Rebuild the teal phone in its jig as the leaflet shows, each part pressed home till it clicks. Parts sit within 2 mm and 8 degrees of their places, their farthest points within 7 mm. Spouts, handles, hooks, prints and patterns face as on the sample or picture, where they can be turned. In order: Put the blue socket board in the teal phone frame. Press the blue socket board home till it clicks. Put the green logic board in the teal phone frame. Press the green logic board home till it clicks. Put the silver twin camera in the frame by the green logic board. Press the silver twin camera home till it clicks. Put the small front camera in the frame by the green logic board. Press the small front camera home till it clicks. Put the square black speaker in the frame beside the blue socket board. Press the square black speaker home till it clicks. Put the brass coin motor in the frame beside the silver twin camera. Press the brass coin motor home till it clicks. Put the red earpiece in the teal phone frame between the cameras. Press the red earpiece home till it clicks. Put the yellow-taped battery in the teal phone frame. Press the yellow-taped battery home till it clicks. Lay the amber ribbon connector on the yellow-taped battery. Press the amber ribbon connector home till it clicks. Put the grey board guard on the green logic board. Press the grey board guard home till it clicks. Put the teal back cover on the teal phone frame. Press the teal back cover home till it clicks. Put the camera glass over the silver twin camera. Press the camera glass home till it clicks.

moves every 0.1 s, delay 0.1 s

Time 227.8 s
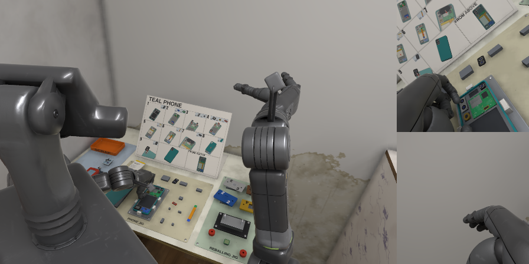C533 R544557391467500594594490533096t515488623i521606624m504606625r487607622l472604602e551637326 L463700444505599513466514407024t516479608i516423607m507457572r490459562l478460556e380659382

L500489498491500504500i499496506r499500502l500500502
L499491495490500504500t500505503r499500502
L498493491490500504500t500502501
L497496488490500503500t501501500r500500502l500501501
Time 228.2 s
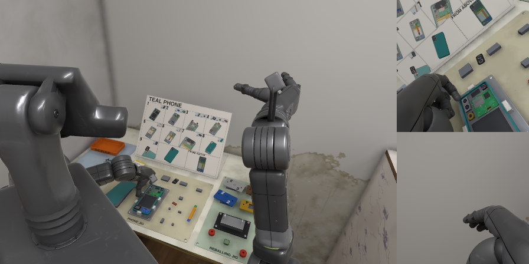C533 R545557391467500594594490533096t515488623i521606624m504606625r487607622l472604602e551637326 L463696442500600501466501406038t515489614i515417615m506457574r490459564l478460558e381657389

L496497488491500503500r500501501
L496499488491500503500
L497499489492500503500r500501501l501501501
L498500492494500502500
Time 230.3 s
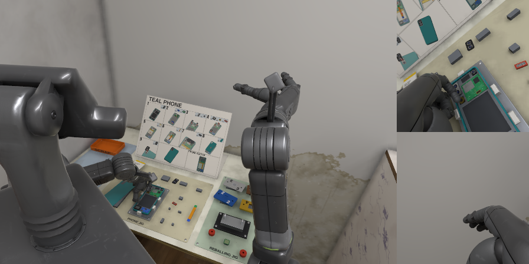C533 R544557391467500594594490533096t515488623i521606624m504606625r487607622l472604602e551637326 L460699437496599487466487407036t515490614i515422611m506457574r490460566l479461560e381656390

Li500489506
Li500488507
Li500487507
L500514495i500486506
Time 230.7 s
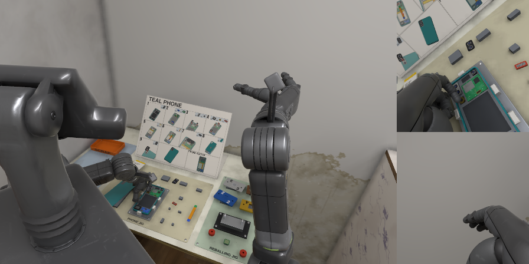C533 R544557390467500594594490533096t515488623i521606624m504606625r487607622l472604602e551637326 L460699437496599488466488407036t515490614i515421613m506457574r490460566l479461560e381656390

L499513495
L499510495495502503500t501494493i501500496
L499506495495503503500t502488493i502508495
L502500496497510502500t501488494
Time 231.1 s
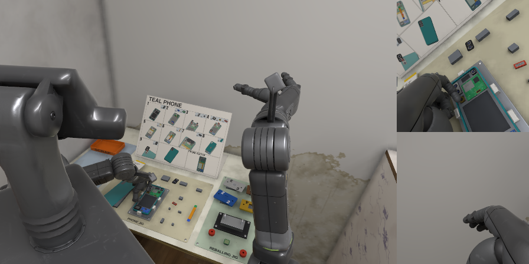C533 R544557391467500594594490533096t515488623i521606624m504606625r487607622l472604602e551637326 L460699436495599487465486407033t516486610i515419611m506457574r490460566l479461560e381656390

L507492496499522500500t501490498i501511498
L513487497502531499500t501491499i501506499
L519489497503534498500i501506499
L523493497502534498500t501495500i501505500
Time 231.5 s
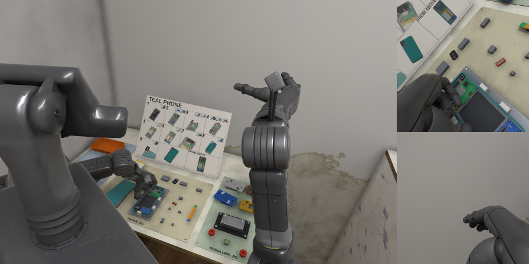C533 R544557391467500594594490533096t515488623i521606624m504606625r487607622l472604602e551637326 L463697435491599489439486422014t517473606i517432608m506457574r490460566l479461560e378651394

L525496497502535497500t499505500i500504499
L525498498502535496500t500498498i502510496m500500498r500500498l500499498
L525499497501535496500t500501500i500501500m499500500r501500500l500499500
L526499497501535496500t500497500
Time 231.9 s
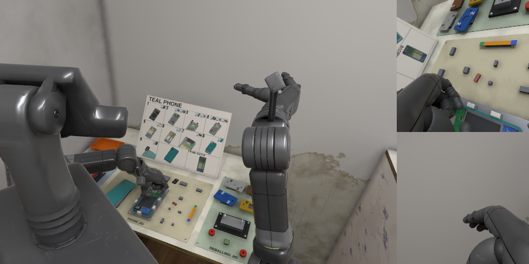C533 R545557391467500595594490533096t515488623i521606624m504606625r487607622l472604602e551637326 L474696435492600497407491464008t517471605i519440606m506457573r490460565l478461559e381643405

L526498497501535496500t500498500i499500501l501500500
L525499498500534496500t500499500i499498500l501500500
L525499498500534496500m501500500r499500500
L525500497500535495500i500498501
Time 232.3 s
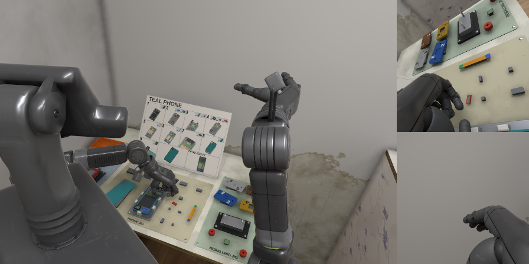C533 R545557391467500595594490533096t515488623i521606624m504606625r487607622l472604602e551637326 L483696434495600500400495504008t517470606i518438607m506457574r491460566l479461559e387642410

L524502497499535495500
L519504498499532496500
L512506499499526497500
L505506499499517498500
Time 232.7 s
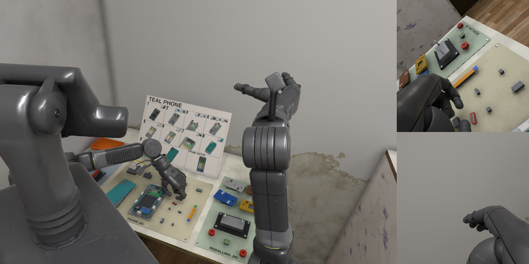C533 R545557391467500595594490533096t515488623i521606624m504606625r487607622l472604602e551637326 L492698434502600499414502551009t517470606i518436608m507457574r490460566l479461559e403648415

L501505498500508499500
L499503499
hold
hold
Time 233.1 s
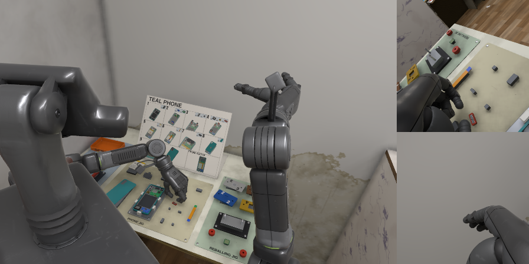C533 R545557391467500594594490533096t515488623i521606624m504606625r487607622l472604602e551637326 L492700433502600499418503557009t517470606i518436608m507457574r490460566l479461559e405649415

hold
L500501499
L500504499
L500508499
L500511499
L500510499
